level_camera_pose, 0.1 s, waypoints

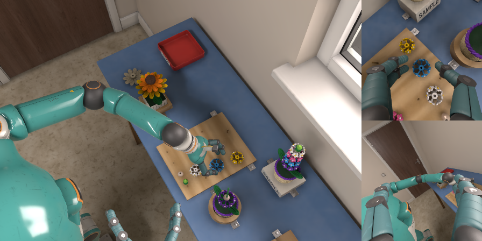R -121 796 196, -22 7 97, 89 43 17, 126, tips 0 -75 146, 12 74 147, -12 74 147. L 60 1170 462, 57 82 -5, -26 12 -96, 54, tips 0 36 146, 12 -35 146, -12 -35 147. Base. Camera 2014, -5 88 47, 100 5 0
R470699299478507597589543517126t500500500i500500500m500500500 L515793366557582495474512404054t500500500i500500500m500500500 B500500500

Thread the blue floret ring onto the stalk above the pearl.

L515798366557582495472513405054m500499500
